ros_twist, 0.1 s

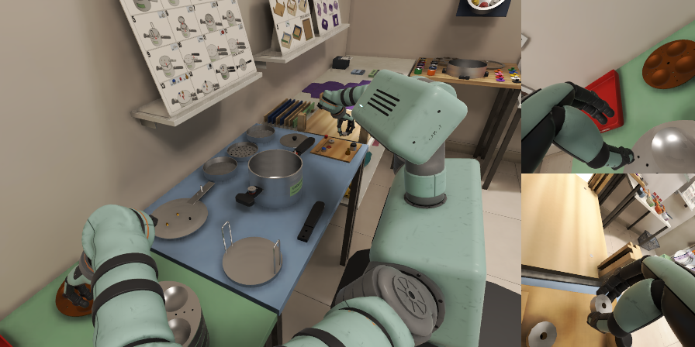R 409 -717 60, 1 0 -100, -63 -77 -1, 19, tips 13 22 104, 20 53 105, 6 54 105. L 539 387 217, 0 0 -100, -91 -42 -1, 44, tips 12 -11 105, 17 -67 105, 3 -68 105. Base. Camera 115 512 685, 43 -71 -56, -87 -49 -5

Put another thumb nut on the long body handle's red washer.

right_twist: {linear: {x: 0.000, y: 0.000, z: 0.000}, angular: {x: 0.00, y: 0.00, z: 0.00}}
right_gripper: {position: 0.004}
right_thumb: {thumb_x: 0.000, thumb_y: 0.000, thumb_z: 0.000}
right_index: {index_x: 0.000, index_y: 0.000, index_z: 0.000}
right_middle: {middle_x: 0.000, middle_y: 0.000, middle_z: 0.000}
left_twist: {linear: {x: 0.000, y: 0.000, z: 0.000}, angular: {x: 0.00, y: 0.00, z: 0.00}}
left_gripper: {position: 0.044}
left_thumb: {thumb_x: 0.000, thumb_y: 0.000, thumb_z: 0.000}
left_index: {index_x: 0.000, index_y: 0.000, index_z: 0.000}
left_middle: {middle_x: 0.000, middle_y: 0.000, middle_z: 0.000}
cmd_vel: {linear: {x: 0.000, y: 0.000}, angular: {z: 0.00}}
